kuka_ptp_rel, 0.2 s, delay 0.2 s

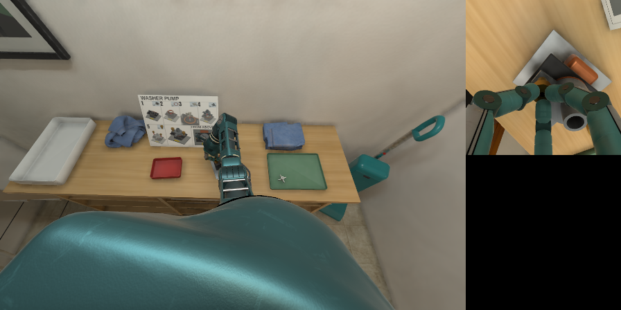R joints -30 35 56 38 -105 72, 444 283 118, 0 1 -100, 80 -60 0, 8, tips 0 -14 153, 10 6 151, -10 6 151. Torso joints 827. Base. Camera 88 27 885, 46 21 -86, 41 -91 0

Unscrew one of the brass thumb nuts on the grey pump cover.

PTP_REL {A1 0.04, A2 -0.09, A3 0.95, A4 0.14, A5 -0.69, A6 0.49}
GRIP(14.2)
SET_index({index_x 1.9, index_y 1.0, index_z 0.3})
SET_middle({middle_x -1.3, middle_y 0.9, middle_z 0.9})
